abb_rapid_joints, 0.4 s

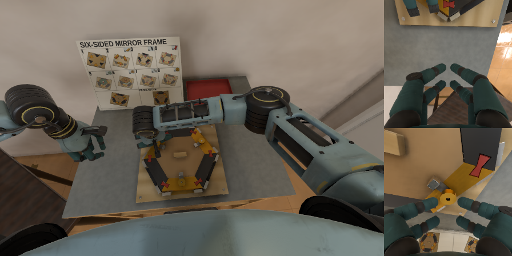R joints 73 -2 -97 86 58 -78 -13, 417 118 45, 26 7 -96, -27 96 0, 28, tips 18 -22 108, 19 22 108, -19 21 108, -19 -22 108. L joints 117 83 -124 135 -93 83 -128, 340 290 140, 0 0 -100, -100 -1 0, 7, tips 19 12 131, 19 -11 131, -19 -12 131, -19 11 131. Torso joints 753. Base. Head -5 58. Camera 122 -4 588, 53 -5 -85, -9 -100 0
T_ROB_R: MoveAbsJ [72.9,-1.6,-97.4,86.1,57.6,-78.3,-12.7], vmax, fine, tool0;
T_ROB_R: g_MoveTo 27.9;
T_ROB_R: Set_thumb [18.5,-22.0,108.3];
T_ROB_R: Set_index [18.6,22.1,108.4];
T_ROB_R: Set_middle [-18.6,21.3,108.2];
T_ROB_R: Set_ring [-18.6,-21.9,108.1];
T_ROB_L: MoveAbsJ [117.1,83.5,-124.1,135.2,-93.2,82.6,-128.2], vmax, fine, tool0;
T_ROB_L: g_MoveTo 7.0;
T_ROB_L: Set_thumb [18.6,11.9,131.3];
T_ROB_L: Set_index [18.6,-11.2,130.8];
T_ROB_L: Set_middle [-18.6,-11.6,130.8];
T_ROB_L: Set_ring [-18.6,11.2,130.9];
Set_torso [752.6];
Set_base [0.0,0.0,0.0];
Set_head [-5.1,58.0];

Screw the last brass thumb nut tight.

T_ROB_R: MoveAbsJ [74.8,0.7,-97.6,84.9,70.0,-69.1,-66.8], vmax, fine, tool0;
T_ROB_R: g_MoveTo 24.9;
T_ROB_R: Set_thumb [18.5,-20.4,108.4];
T_ROB_R: Set_index [18.6,21.2,109.5];
T_ROB_R: Set_middle [-18.6,20.9,109.1];
T_ROB_R: Set_ring [-18.6,-21.1,109.3];
T_ROB_L: MoveAbsJ [117.1,83.5,-124.2,135.2,-93.2,82.6,-128.2], vmax, fine, tool0;
T_ROB_L: g_MoveTo 7.3;
T_ROB_L: Set_index [18.6,-11.6,130.9];
T_ROB_L: Set_middle [-18.6,-11.9,131.0];
T_ROB_L: Set_ring [-18.6,11.6,131.1];
Set_base [0.0,0.1,0.0];
